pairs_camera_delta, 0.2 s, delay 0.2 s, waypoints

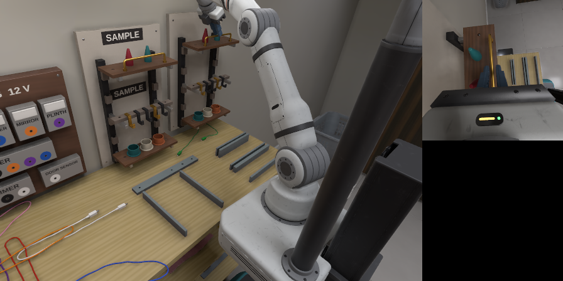R 29 -473 1143, 31 46 84, 72 46 -52, 14. Base. Camera 793, 8 -83 -55

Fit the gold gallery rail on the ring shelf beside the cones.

position x=+43 y=+16 z=-52 rotation rx=-0.7 ry=+0.3 rz=-0.5 grip=+39 | base forward=+0 left=+0 turn_left=+0.0
